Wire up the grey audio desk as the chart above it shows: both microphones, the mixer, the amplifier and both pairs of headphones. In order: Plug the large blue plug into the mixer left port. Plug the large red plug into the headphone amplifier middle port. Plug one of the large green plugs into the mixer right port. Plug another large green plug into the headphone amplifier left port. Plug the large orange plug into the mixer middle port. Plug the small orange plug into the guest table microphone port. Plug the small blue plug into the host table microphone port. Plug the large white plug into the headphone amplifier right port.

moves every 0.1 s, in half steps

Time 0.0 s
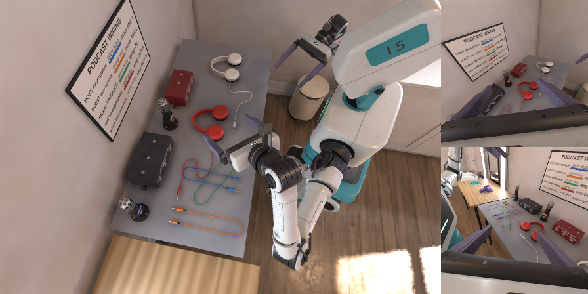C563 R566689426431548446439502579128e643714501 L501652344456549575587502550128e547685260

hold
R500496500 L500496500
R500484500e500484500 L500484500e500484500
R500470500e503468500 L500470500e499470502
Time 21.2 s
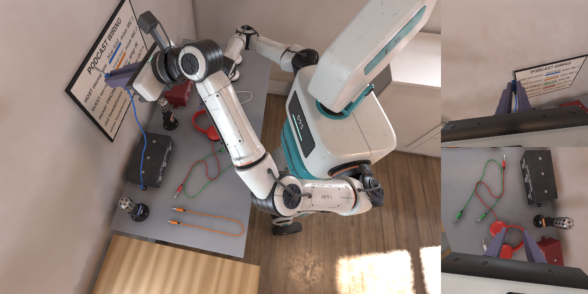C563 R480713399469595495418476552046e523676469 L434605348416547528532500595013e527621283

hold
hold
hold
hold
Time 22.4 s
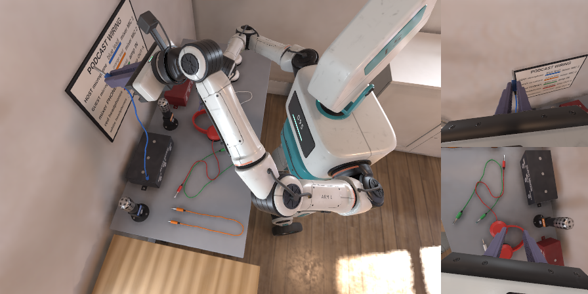C563 R480713399469595495418476552046e523676469 L434605348416547528532500595013e527621283

hold
hold
hold
hold
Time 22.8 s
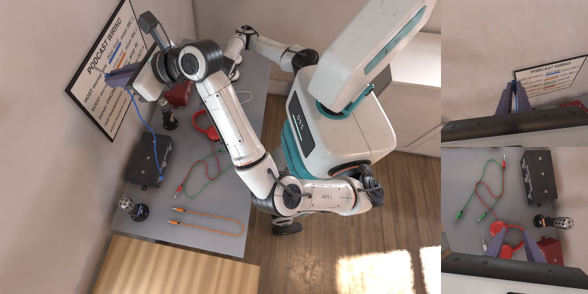C563 R480713399469595495418476552046e523676469 L434605348416547528532500595013e527621283

hold
hold
hold
hold
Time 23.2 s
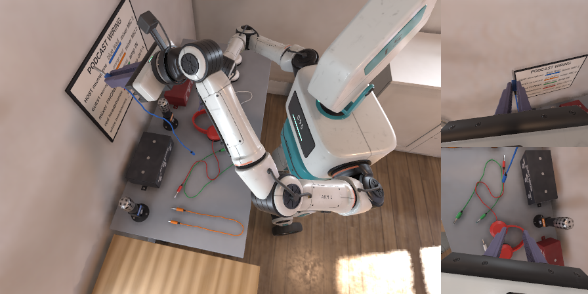C563 R480713399469595495418476552046e523676469 L434605348416547528532500595013e527621283

hold
hold
hold
hold
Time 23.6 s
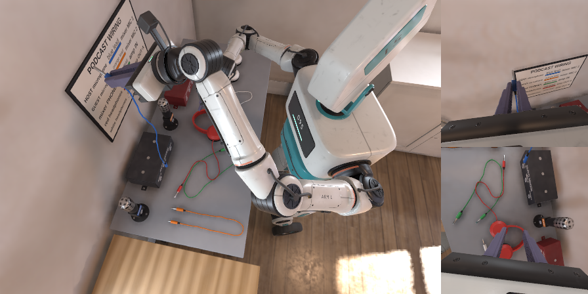C563 R480713399469595495418476552046e523676469 L434605348416547528532500595013e527621283

hold
hold
hold
hold
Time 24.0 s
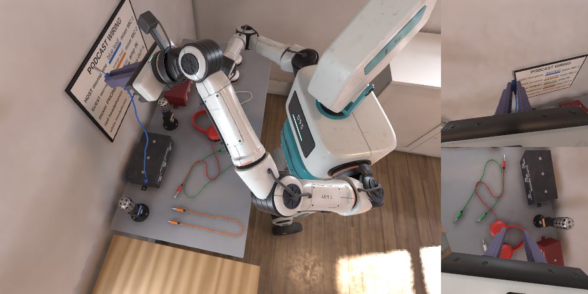C563 R480713399469595495418476552046e523676469 L434605348416547528532500595013e527621283

hold
hold
hold
hold
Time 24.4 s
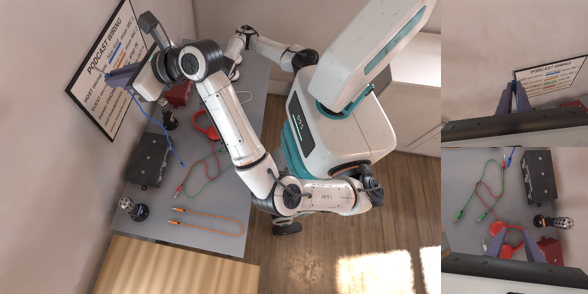C563 R480713399469595495418476552046e523676469 L434605348416547528532500595013e527621283

hold
hold
hold
hold
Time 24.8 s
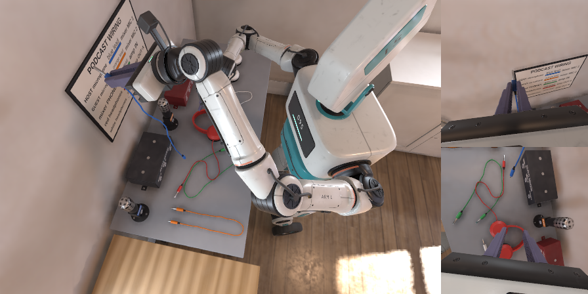C563 R480713399469595495418476552046e523676469 L434605348416547528532500595013e527621283

hold
hold
hold
hold
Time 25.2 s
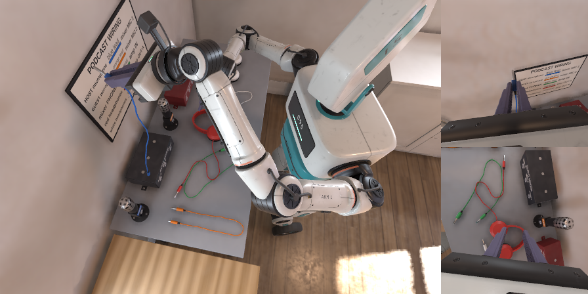C563 R480713399469595495418476552046e523676469 L434605348416547528532500595013e527621283

hold
hold
hold
hold
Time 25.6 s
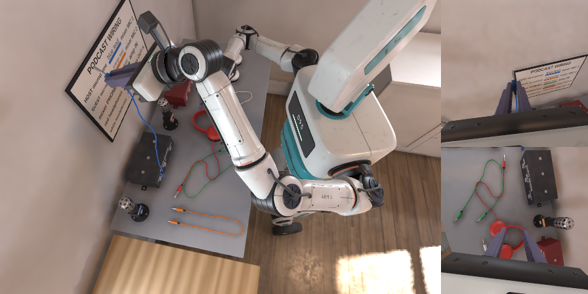C563 R480713399469595495418476552046e523676469 L434605348416547528532500595013e527621283

hold
hold
hold
hold
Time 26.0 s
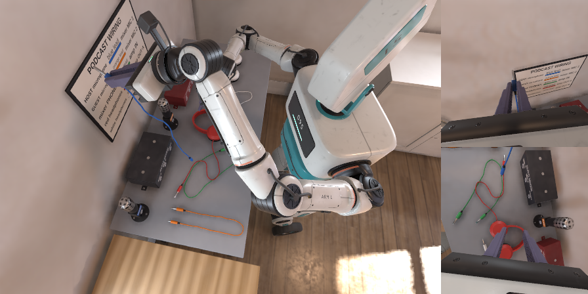C563 R480713399469595495418476552046e523676469 L434605348416547528532500595013e527621283

hold
hold
hold
hold
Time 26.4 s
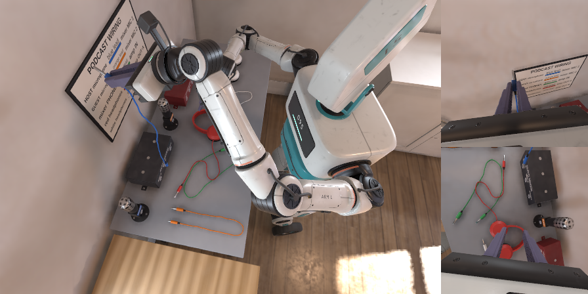C563 R480713399469595495418476552046e523676469 L434605348416547528532500595013e527621283

hold
hold
hold
hold
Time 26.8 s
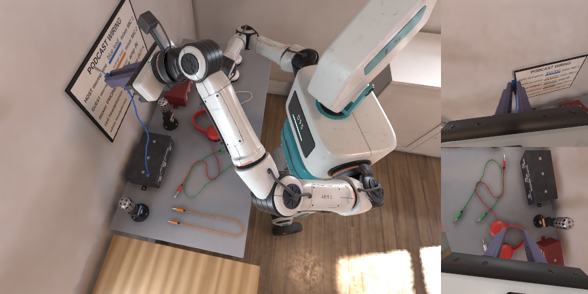C563 R480713399469595495418476552046e523676469 L434605348416547528532500595013e527621283

hold
hold
hold
hold
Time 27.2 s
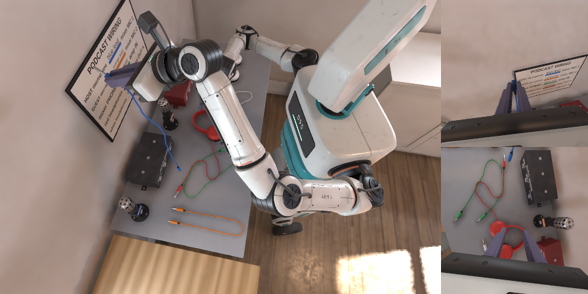C563 R480713399469595495418476552046e523676469 L434605348416547528532500595013e527621283

hold
hold
hold
hold
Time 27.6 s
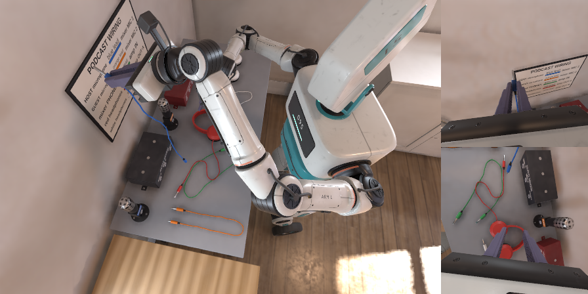C563 R480713399469595495418476552046e523676469 L434605348416547528532500595013e527621283

hold
hold
hold
hold
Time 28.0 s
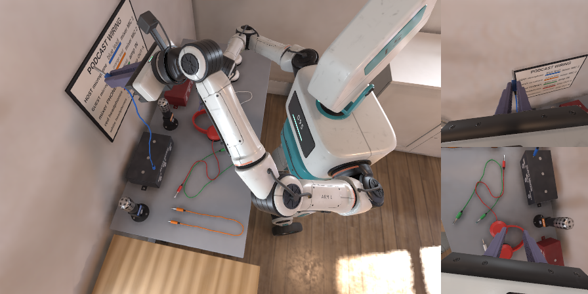C563 R480713399469595495418476552046e523676469 L434605348416547528532500595013e527621283

hold
hold
hold
hold
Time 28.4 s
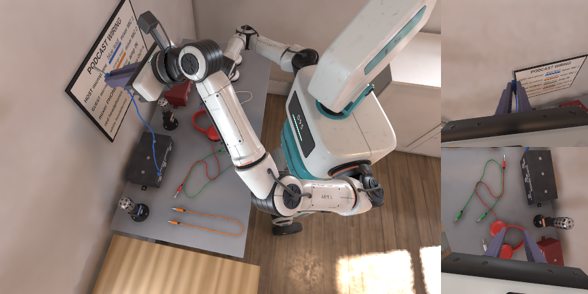C563 R480713399469595495418476552046e523676469 L434605348416547528532500595013e527621283

hold
hold
hold
hold
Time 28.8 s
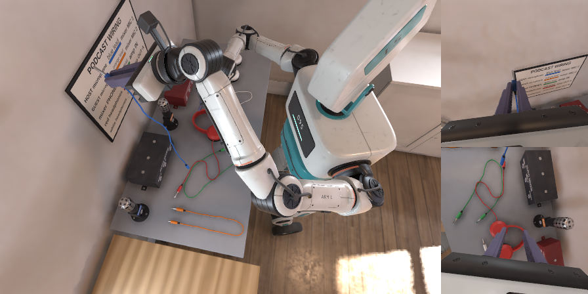C563 R480713399469595495418476552046e523676469 L434605348416547528532500595013e527621283

hold
hold
hold
hold
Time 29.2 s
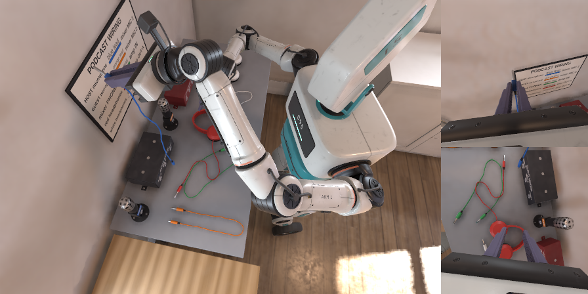C563 R480713399469595495418476552046e523676469 L434605348416547528532500595013e527621283

hold
hold
hold
hold
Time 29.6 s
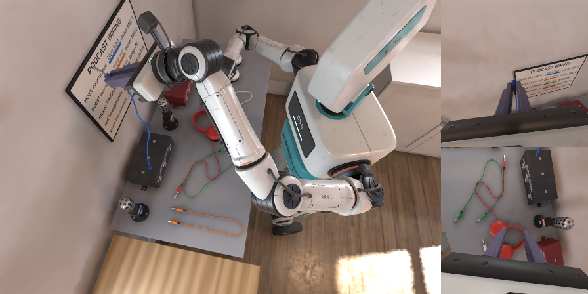C563 R480713399469595495418476552046e523676469 L434605348416547528532500595013e527621283

hold
hold
hold
hold
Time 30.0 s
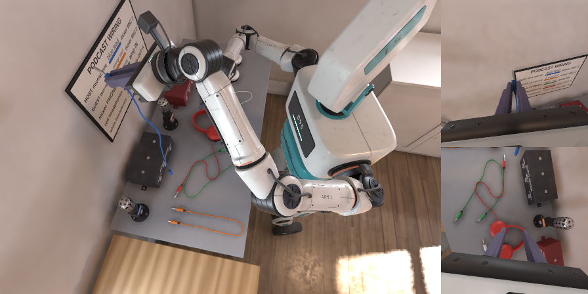C563 R480713399469595495418476552046e523676469 L434605348416547528532500595013e527621283

hold
hold
hold
hold
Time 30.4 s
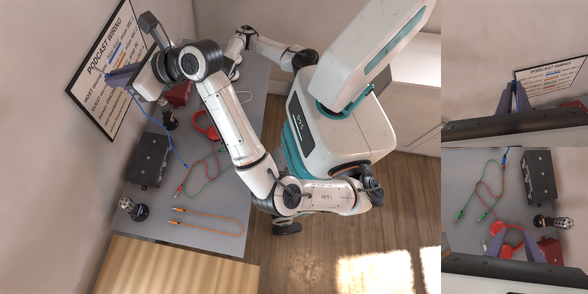C563 R480713399469595495418476552046e523676469 L434605348416547528532500595013e527621283

hold
hold
hold
hold
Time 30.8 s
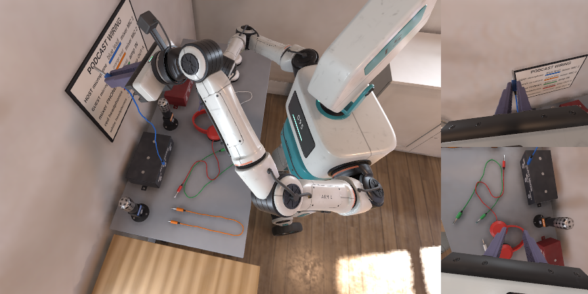C563 R480713399469595495418476552046e523676469 L434605348416547528532500595013e527621283

hold
hold
hold
hold
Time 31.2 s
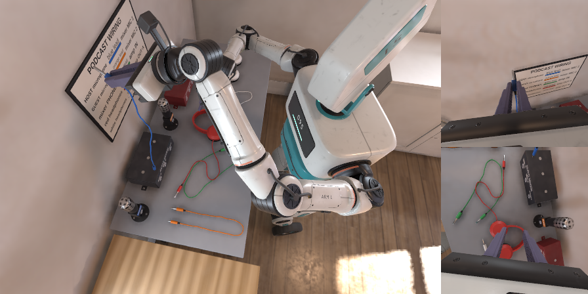C563 R480713399469595495418476552046e523676469 L434605348416547528532500595013e527621283

hold
hold
hold
hold
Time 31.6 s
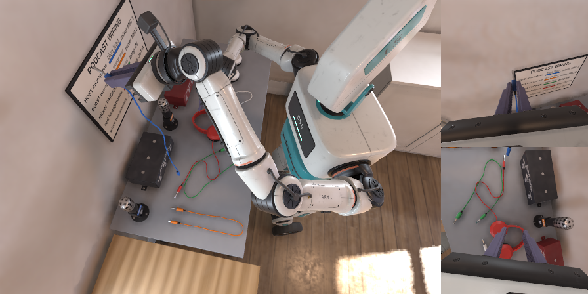C563 R480713399469595495418476552046e523676469 L434605348416547528532500595013e527621283

hold
hold
hold
hold
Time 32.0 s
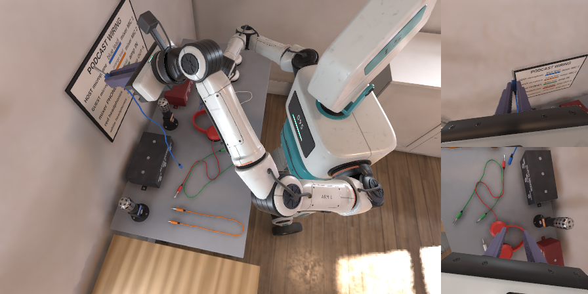C563 R480713399469595495418476552046e523676469 L434605348416547528532500595013e527621283

hold
hold
hold
hold
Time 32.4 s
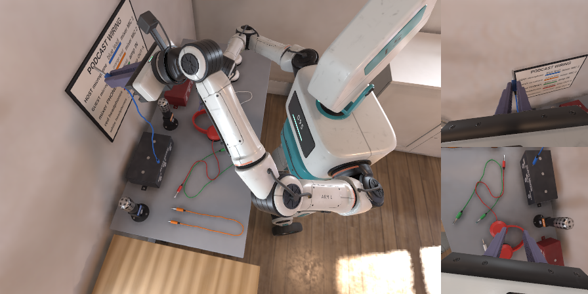C563 R480713399469595495418476552046e523676469 L434605348416547528532500595013e527621283

hold
hold
hold
hold
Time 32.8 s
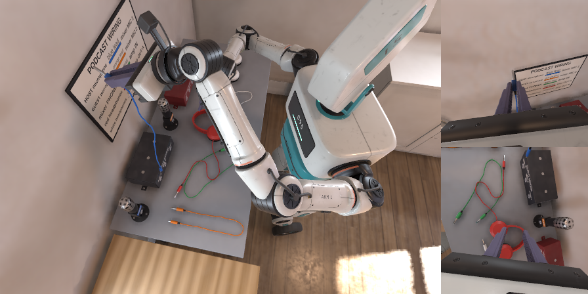C563 R480713399469595495418476552046e523676469 L434605348416547528532500595013e527621283

hold
hold
hold
hold
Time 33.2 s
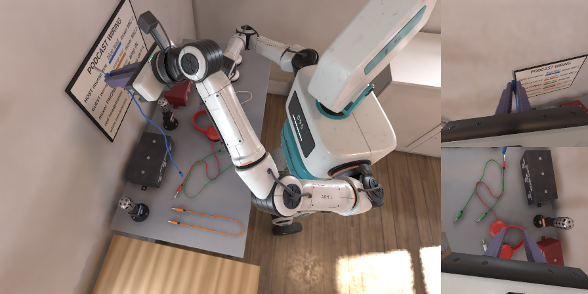C563 R480713399469595495418476552046e523676469 L434605348416547528532500595013e527621283

hold
hold
hold
hold
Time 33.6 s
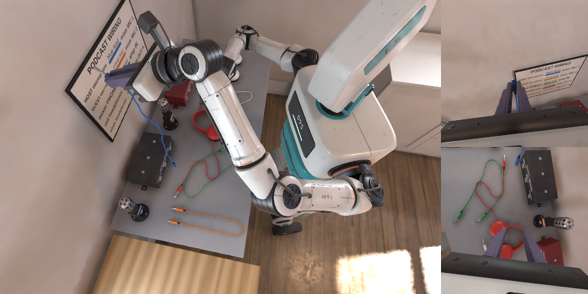C563 R480713399469595495418476552046e523676469 L434605348416547528532500595013e527621283

hold
hold
hold
hold
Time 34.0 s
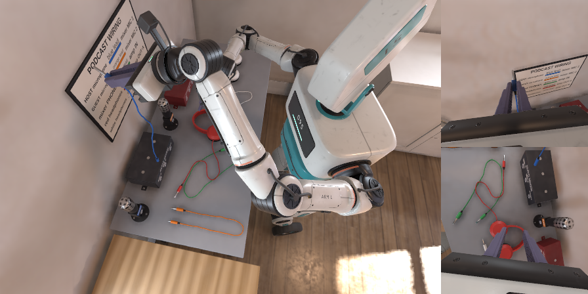C563 R480713399469595495418476552046e523676469 L434605348416547528532500595013e527621283

hold
hold
hold
hold
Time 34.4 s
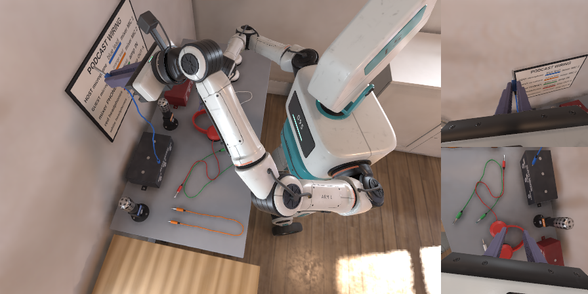C563 R480713399469595495418476552046e523676469 L434605348416547528532500595013e527621283

hold
L515500491498498499500
L532500482498498496500
R500498500502500501500 L549500470499498494500
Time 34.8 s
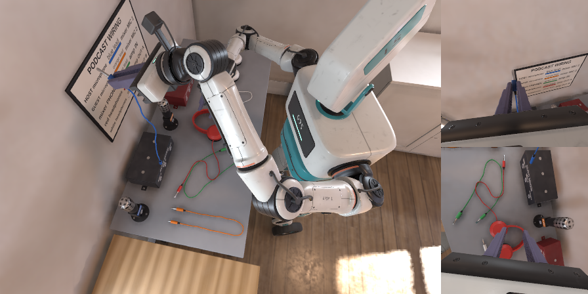C563 R480714399469595495418476552046e523676469 L437606346416548527531501595013e528620281

L563500463499496494500
R501500498 L568500460498496493500
L567500461497496490500
L567504461497496490500
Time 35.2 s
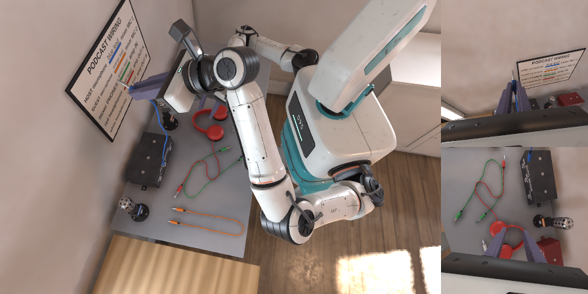C563 R480713399468595495418475552046e523676469 L451605338418552524528500596013e531619270

R498502499 L568510460498496493500
R492508484498500499500 L568518460498496493500
R485516465497498498500 L567524461499496492500
R474526443494496498500 L567532461497496490500
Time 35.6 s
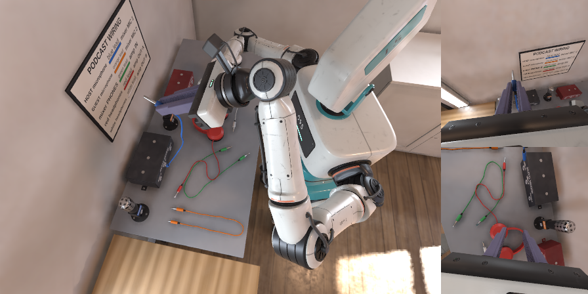C563 R478715395469595494418477552046e521677466 L466609329419555521525500597013e536620259

R466534424494496498500 L567542461497496490500
R463542409494496498500 L567548461499496492500
R457544399491494498500 L564554462498496493500
R456546395490494497500 L552558467498496493500
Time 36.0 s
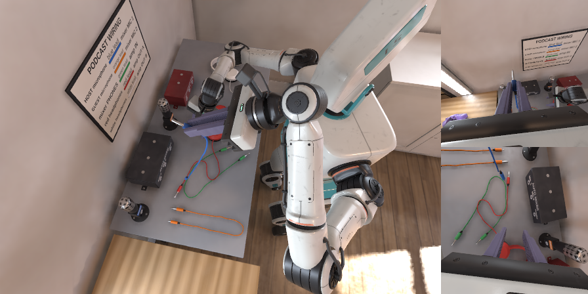C563 R470724376472595488415482550046e511683451 L481619320421559518522500598013e541625249

R456546395490494497500 L536562475499496492500
R454546397490494497500 L513564480497496490500
R456546398490494497500 L495564483497496490500
R456544398487494494500 L487562482499496489500
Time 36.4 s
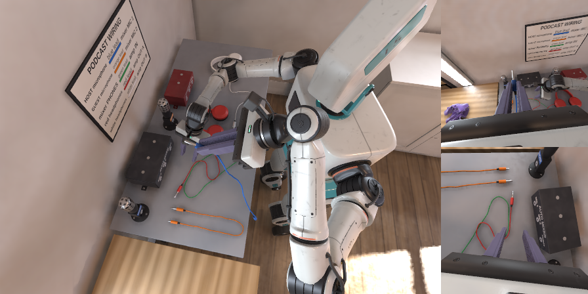C563 R460735353477595481413489547046e505688433 L485633315424564514519500598013e542631243

R458544402486494492500 L483560473498494486500
R464548417489494491500 L479558468498492483500
R470550435491496493500 L478554467498492483500
R480544458493498497500 L479548468498490483500
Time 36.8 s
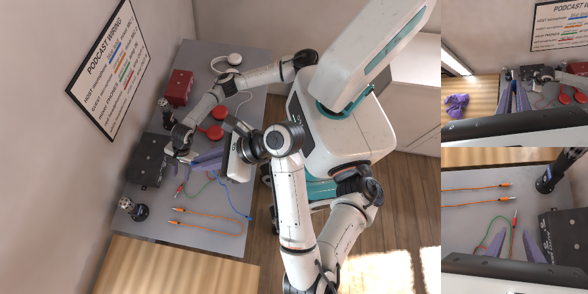C563 R452746334486595473410499544046e503690415 L481646309432573510514499599013e542637240

R489534478 L481542469498490486500
R495518493 L483534473497492488500
L485528478496494489500
L490518484498496493500
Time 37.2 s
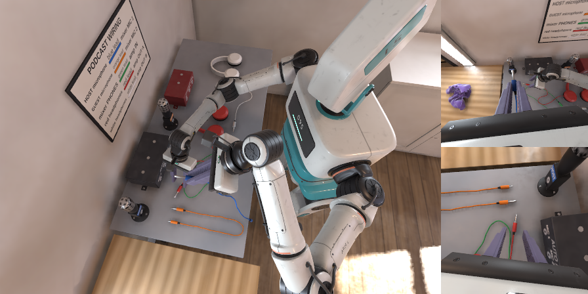C563 R451750331486595471410500544046e504692412 L477654302440580504507500600013e541640240

L493510489500496497500
L497504495500498497500
hold
hold
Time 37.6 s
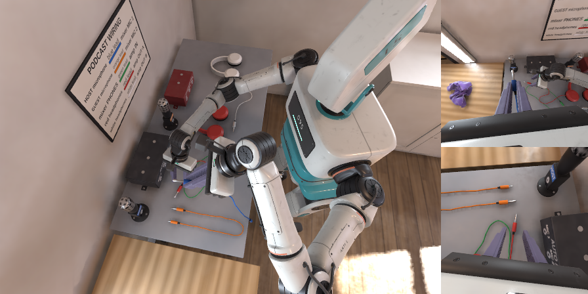C563 R451750332486595471410500544046e504692412 L476656301442581503506500600013e541640240

hold
hold
hold
hold
hold
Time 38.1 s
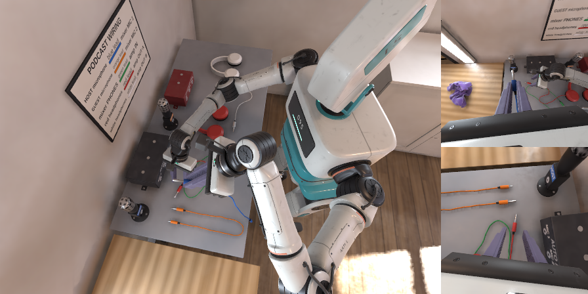C563 R451750332486595471410500544046e504692412 L476656301441581503506500600013e541640240

hold
R500500497500500500475
R496502492
R492504484
R487508474
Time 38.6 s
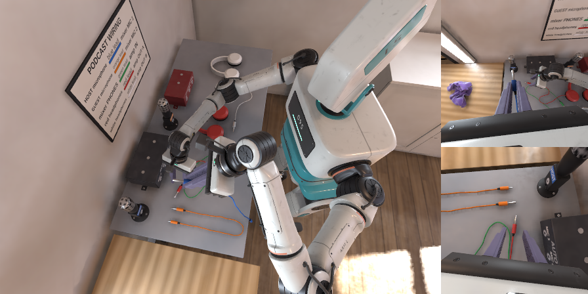C563 R450751330486595471410500544046e504691410 L476656301441581503506500600013e541640240

R485514468
R488526473
R494536485
R497536495
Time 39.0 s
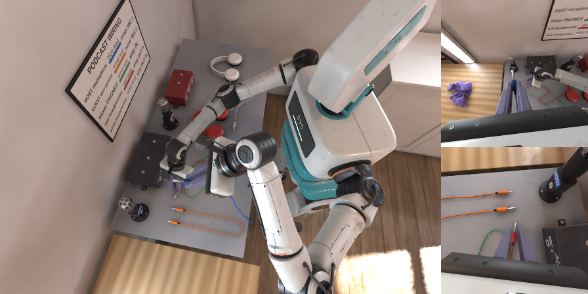C563 R447756324486595471410500544021e505691402 L476656301441581503506500600013e541640240

R499528502
R504518508
R508510516
R509504517
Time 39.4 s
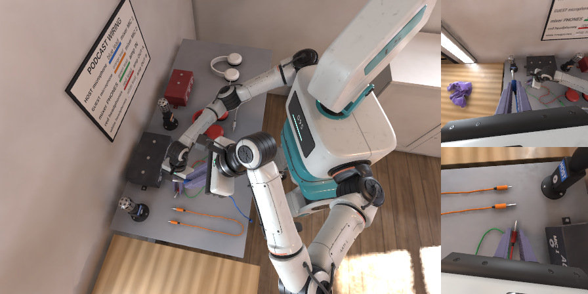C563 R448761326486595471410500544021e505694404 L476656301441581503506500600013e541640240

R509502515
hold
R500502503
R500502503501500498479
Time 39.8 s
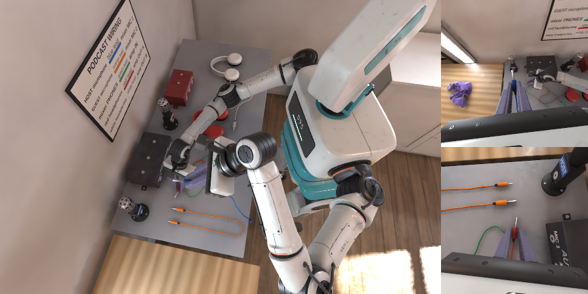C563 R449761328486594471410500544021e505694407 L476656301441581503506500600013e541640240

hold
R500502500500500500500
hold
hold
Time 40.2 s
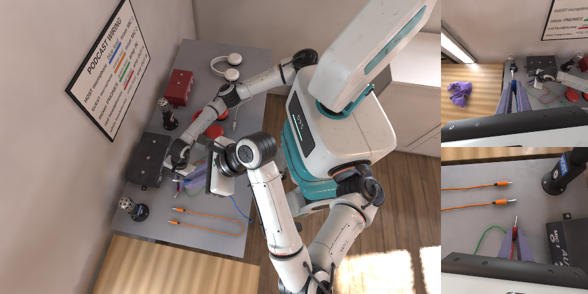C563 R449761328486595471410500544012e506694406 L476656301441581503506500600013e541640240

hold
R500480500
R502458504500502500500
R504436521502506501500
